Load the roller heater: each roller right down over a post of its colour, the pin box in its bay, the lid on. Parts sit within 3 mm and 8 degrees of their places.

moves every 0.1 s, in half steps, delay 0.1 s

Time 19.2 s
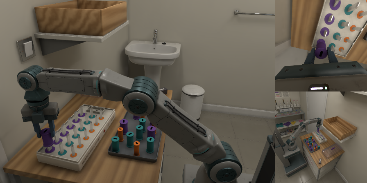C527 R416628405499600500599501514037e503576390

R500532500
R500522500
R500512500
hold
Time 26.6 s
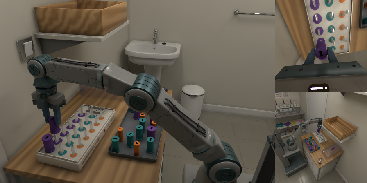C527 R420621417499600500594501466037e504575394

R500540502
R500542500
R500540500
R500530500
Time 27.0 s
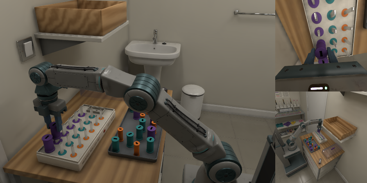C527 R420630417499600500594501466037e504575393

R500520500
R502510498
R500504500
R500502500
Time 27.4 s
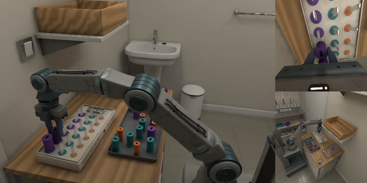C527 R420634417499600500594501466037e505574393

hold
R500500500
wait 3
R500500500500500500510
R500498500500500500509
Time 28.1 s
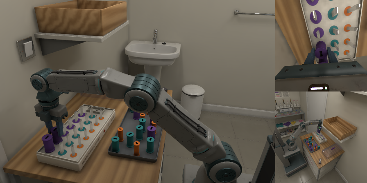C527 R420634417499600500594501466037e504575393

R500480500
R502456502
R506436511
R514432523
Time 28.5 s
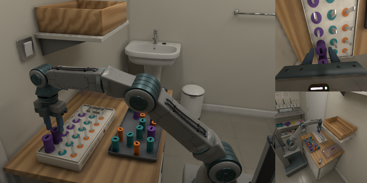C527 R420628418499600500594501466046e505574393

R539454542500504500500
R567482557500510500500
R587502555500514500500
R594510542500514500500
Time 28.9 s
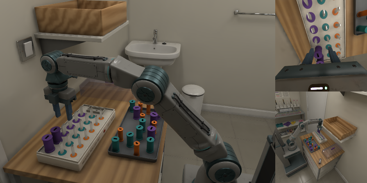C527 R430620427499600500592501462046e510569396

R599514527500516500500
R602514521500516498500
R603514517500516498500
R601516513500516498500
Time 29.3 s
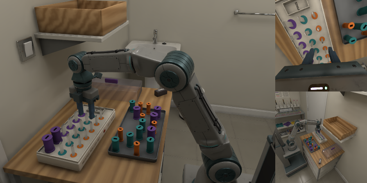C527 R451623433499600500587501451046e527557394

R602516507500516500500
R603514505500516500500
R605514503500516500500
R604516501500516498500
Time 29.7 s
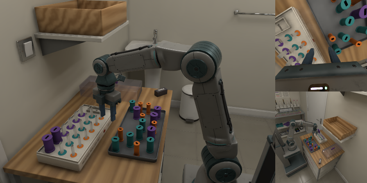C527 R472627435499600500581501441046e545549393

R602516499500516498500
R602514497500514498500
R602514497500514500500
R603516495500516500500
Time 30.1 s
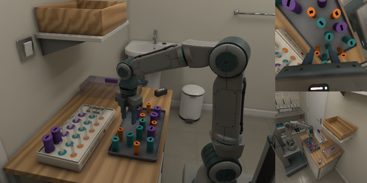C527 R494630435499600501574501433046e564545392

R591516495498516498500
R576514496498516498500
R553514498500514498500
R537512497500510500500
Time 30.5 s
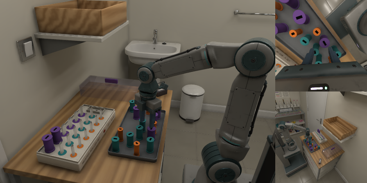C527 R512634434499600500566500424046e582545391

R519506497
R506502499500502500500
R500500500
hold
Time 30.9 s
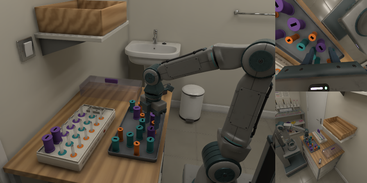C527 R515635434499600500563501422046e586545391

R500502502
R500512502
R500524502
R500536500
R500540500
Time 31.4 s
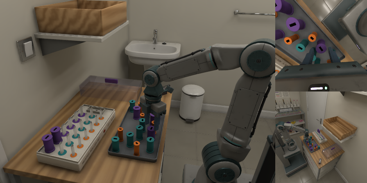C527 R515637434499600500563501422046e585545391

R500532500
R500520500
R500508500
R500502500
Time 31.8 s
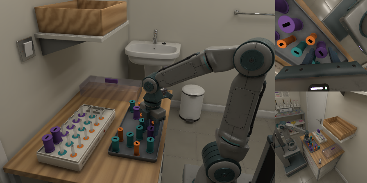C527 R515644434499600500563501422046e581545391

hold
R500500500500500498487
hold
R500500500500500500500
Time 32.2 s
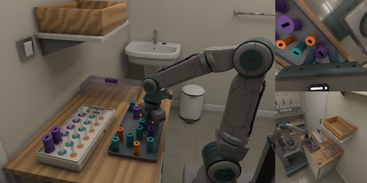C527 R515644434500600500563500422037e581544391

hold
R500488500
R500466500500500500494
R500442500
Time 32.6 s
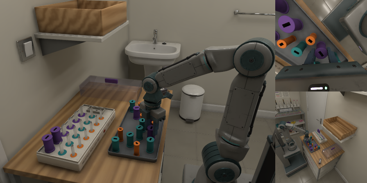C527 R515643434500600500563500422037e581545391

R498420500
R485414491
R464422475
R437440466500498500500
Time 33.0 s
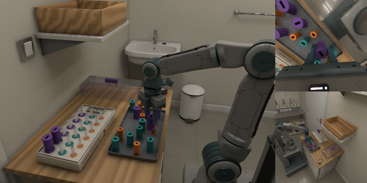C527 R514626433499600500563501422037e587545390

R415462466500496500500
R403478474500496500500
R397488483500496500500
R396492489500496500500
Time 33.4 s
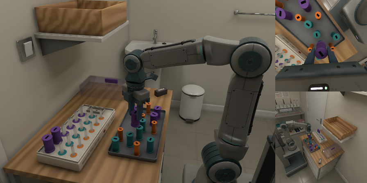C527 R496619426500600500565501424037e577544391

R396496493500496500500
R396496499500496502500
R396494503500496502500
R397494505500496502500
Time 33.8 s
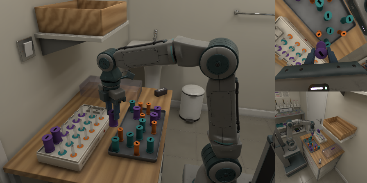C527 R474617425500600500567500426037e557546391

R395496507e400532502
R397496509500496502500e398538503
R396496511
R398496513500496500500
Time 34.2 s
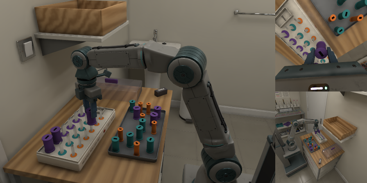C527 R452616426500600500569500428037e536552392

R396498513
R402504512500496502500
R414510512
R437514511500498502500
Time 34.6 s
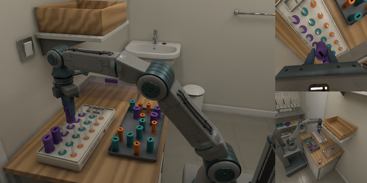C527 R431616428500600500571500429037e514566396

R460520507500498500500
R481516503
R494506501
hold
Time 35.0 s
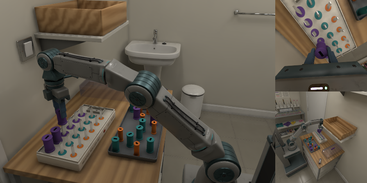C527 R423620430500600500572500430037e505575400

hold
R500500500
R500502500
R500506500
R500510500
R500516500502500502500
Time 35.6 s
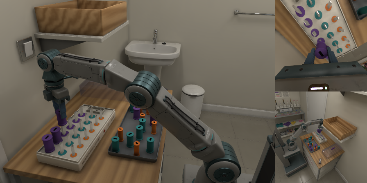C527 R423620430500600500572500430037e505575400

R500526500
R502534500500500500500
R500540500
R500542500
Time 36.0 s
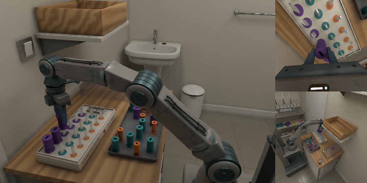C527 R423627430499600500572501430037e506574399

R500536500
R500528500
R500516500
R500506500
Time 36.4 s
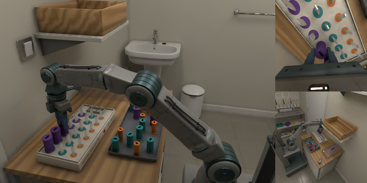C527 R423634430499600500572501430037e505574398

hold
hold
R500502500500500500510
R500502500500500500509
hold
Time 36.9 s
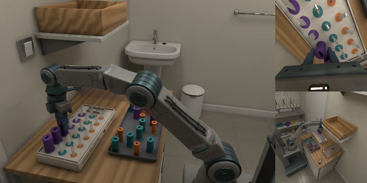C527 R423634430499600500572501430046e505574398

hold
R500486500
R500466500
R507444503
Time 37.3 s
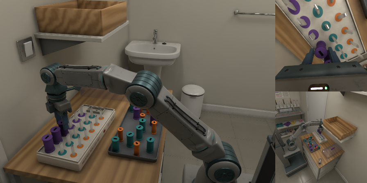C527 R423632429499600500572501430046e505574398

R519430506
R543442512
R572472520500498500500
R594496528
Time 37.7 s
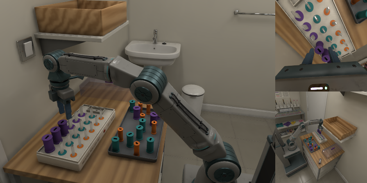C527 R429621431499600500572501430046e509570399

R600508533500498500500
R599514535500496498500
R597518538
R596516542500498500500
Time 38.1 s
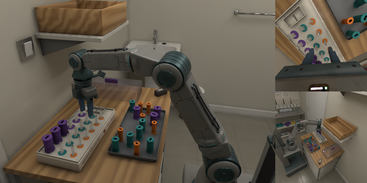C527 R450623439499600500573501432046e526558397

R593516546500498500500
R591516548500496500500
R588518551500496498500
R587518555
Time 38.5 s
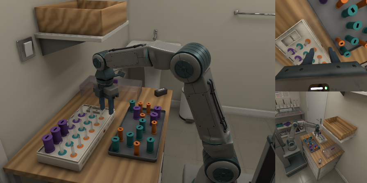C527 R469626449499600500575501433046e539552398

R585518559500498500500
R582518562500496500500
R579518568
R571518568500496498500
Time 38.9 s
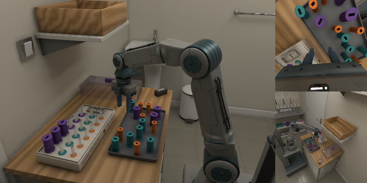C527 R487630462499600500576501435046e546549400

R560516562
R544516549500498500500
R530514536500498500500
R518510522
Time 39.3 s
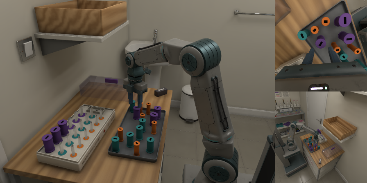C527 R498634474499600500577501437046e547550404

hold
hold
hold
hold
R500512500
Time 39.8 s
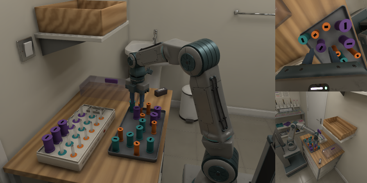C527 R500635475499600500578501437046e547550405

R498524500
R498536500
R500540500
R500532500
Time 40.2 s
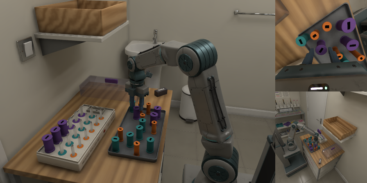C527 R499640475500600500578501437046e545551406

R500520500
hold
hold
R500500500
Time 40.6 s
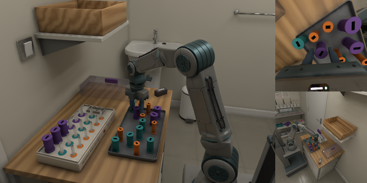C527 R499644475499600500578501437046e544551407

R500500500500500500487
hold
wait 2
R500488500
R500466500500500500494
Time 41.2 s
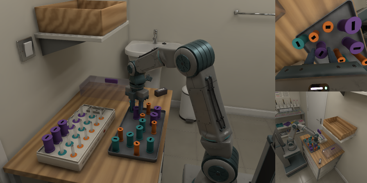C527 R499644475499600500578501437037e544551407

R500444492
R494428477
R482428454500494500500
R470440433500484500500
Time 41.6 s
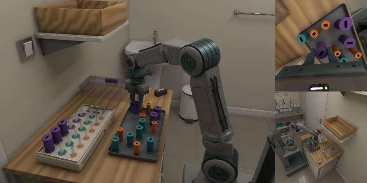C527 R499634473499600500578501437037e548549404

R454456422500476500500
R439466421500470500500
R425474431498466500500
R418478440498466500500
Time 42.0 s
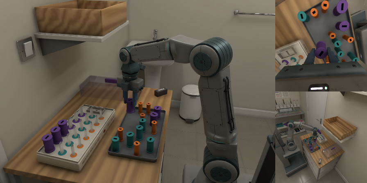C527 R490623458499600501586501450037e553547398

R410480450500466500500
R404480460500466500500
R400480469500466500500
R399480477500466500500
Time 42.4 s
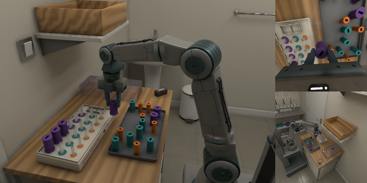C527 R472619447500600500596501473037e544550398

R400480481500466502500
R397482487500466502500
R396484491500466500500
R395490497500466500500
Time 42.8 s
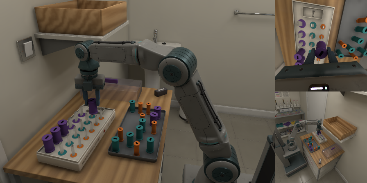C527 R450614442499600500600501498037e528557401

R403502498500466502500
R418518501500466502500
R445530502500470500500
R473532503500474500500
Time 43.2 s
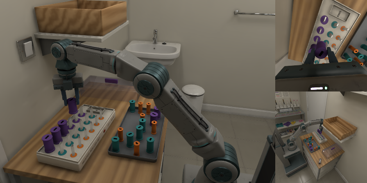C527 R430614441499600500597500523037e510572407

R492524500500482502500
hold
hold
hold
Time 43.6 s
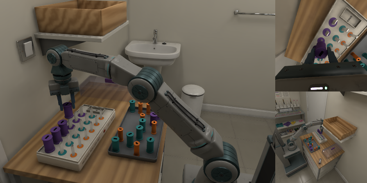C527 R427620442499600500593501536037e507575408

R500504500500498500500
R500510500
R500516500
R500520500
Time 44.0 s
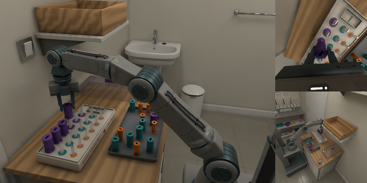C527 R426621442499600500593501537037e507575408

R500530500
R500538500
R500542500
R502540500
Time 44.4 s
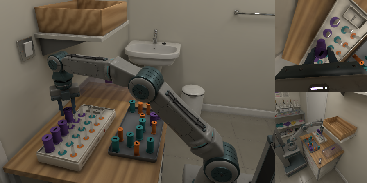C527 R426627442499600500593501537037e508574408

R502532500
R500522500
hold
hold
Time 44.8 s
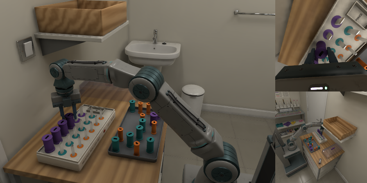C527 R426634442499600500593501537037e508574407

R500502500500500500510
R500498500500500500509
R500480500
R500454500
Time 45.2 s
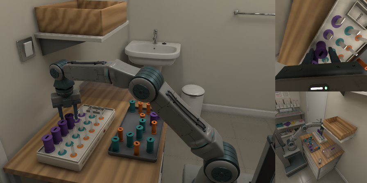C527 R426634442499600500593501537046e508574407

R502430502
R509422504
R547450511500498500500
R588486517500496500500
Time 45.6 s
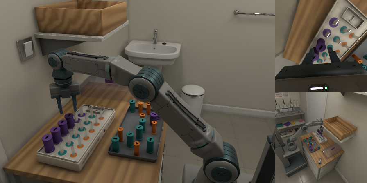C527 R427621442499600500593501537046e508574408

R612508521500494500500
R614516521500494500500
R612518523500494498500
R612516523500494498500
